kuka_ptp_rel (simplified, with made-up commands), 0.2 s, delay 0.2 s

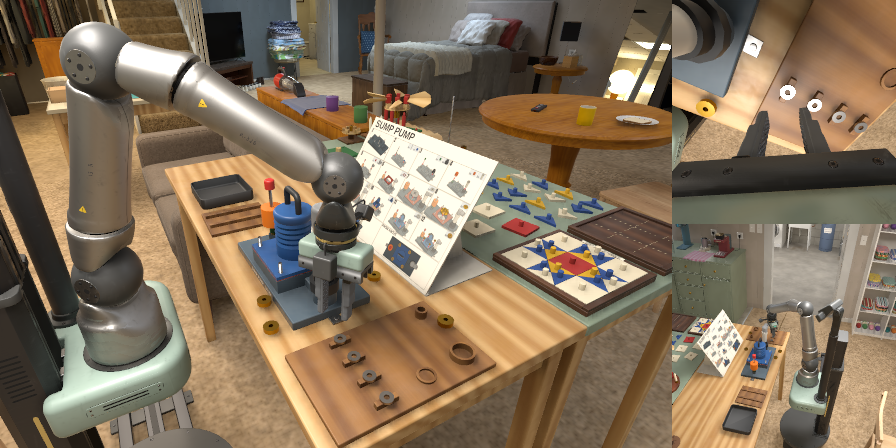R joints 42 10 5 112 -7 59 113, 363 -276 91, -7 -6 -100, 54 -84 1, 34. Torso joints 374. Base. Camera 105 -767 542, 42 78 -47, 88 -48 -1

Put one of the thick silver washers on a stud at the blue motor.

PTP_REL {A1 -0.04, A2 0.30, A3 -0.06, A4 -0.07, A5 -0.11, A6 -0.15, A7 0.17}
